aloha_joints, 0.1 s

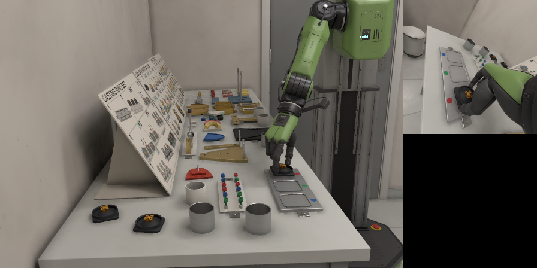R joints 36 22 67 -72 28, 650 -400 35, -1 -2 -100, 81 -59 1, 32, tips 16 15 124, 15 78 125, 6 45 62, -10 43 56. Torso joints 726. Base. Camera 1580 -545 406, -96 -7 -28, -6 100 -4
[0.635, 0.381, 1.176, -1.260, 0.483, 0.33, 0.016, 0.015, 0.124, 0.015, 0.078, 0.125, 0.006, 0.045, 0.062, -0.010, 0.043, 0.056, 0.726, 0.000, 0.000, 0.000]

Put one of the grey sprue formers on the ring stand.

[0.635, 0.380, 1.173, -1.256, 0.483, 0.18, 0.016, 0.025, 0.123, 0.016, 0.068, 0.124, 0.006, 0.045, 0.062, -0.010, 0.043, 0.056, 0.726, 0.000, 0.000, 0.000]
